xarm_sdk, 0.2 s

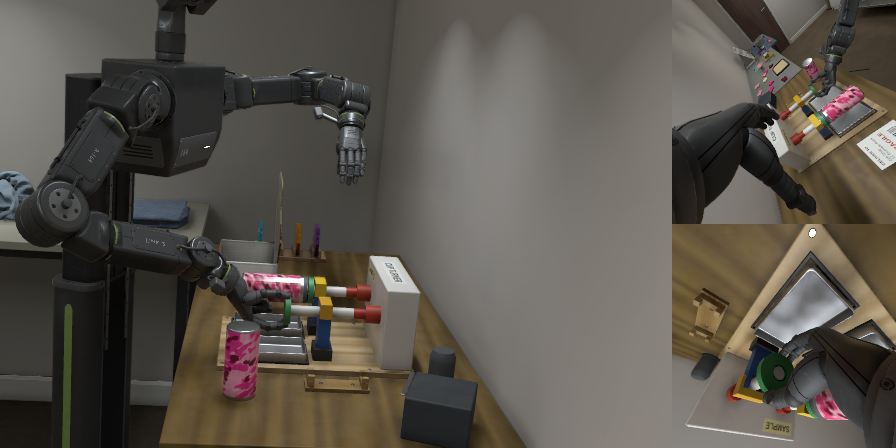R 404 -176 105, 94 34 0, -9 25 -96, 48, tips 13 8 105, 20 69 106, 5 69 105, -9 36 47, -18 35 43. L 422 140 330, -4 0 -100, -34 94 1, 81, tips 12 21 98, 18 -99 98, 3 -100 100, -11 -100 96, -23 -96 80. Base. Camera 844 -1643 624, -23 95 -22, 96 25 9
right.set_servo_cartesian([403.8, -176.5, 105.1, -90.1, 15.2, -70.1])
right.set_gripper_position(511)
right.move_thumb(12.6, 8.0, 104.7)
right.move_index(20.0, 69.1, 105.6)
right.move_middle(4.9, 69.0, 105.1)
right.move_ring(-8.8, 35.7, 47.0)
right.move_little(-18.2, 34.7, 43.2)
left.set_servo_cartesian([422.2, 140.3, 330.3, 179.5, -2.2, -160.1])
left.set_gripper_position(850)
left.move_thumb(12.3, 21.1, 98.1)
left.move_index(17.6, -99.3, 98.1)
left.move_middle(2.9, -100.0, 99.8)
left.move_ring(-10.7, -100.3, 96.2)
left.move_little(-23.3, -96.1, 79.6)
base.move(0.0, 0.0, 0.0)

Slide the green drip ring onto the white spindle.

right.set_servo_cartesian([407.5, -175.0, 104.6, -90.1, 15.2, -70.1])
right.set_gripper_position(355)
right.move_thumb(13.9, 30.1, 101.7)
right.move_index(18.7, 58.2, 104.6)
right.move_middle(4.9, 57.1, 102.5)
right.move_ring(-9.0, 35.9, 46.7)
right.move_little(-17.7, 33.9, 43.8)
left.set_servo_cartesian([422.1, 140.2, 330.3, 179.5, -2.2, -160.1])
left.move_thumb(12.2, 21.2, 98.1)
left.move_index(17.6, -99.5, 97.8)
left.move_middle(2.9, -99.6, 99.6)
left.move_ring(-10.7, -100.4, 96.3)
left.move_little(-24.1, -96.6, 79.1)
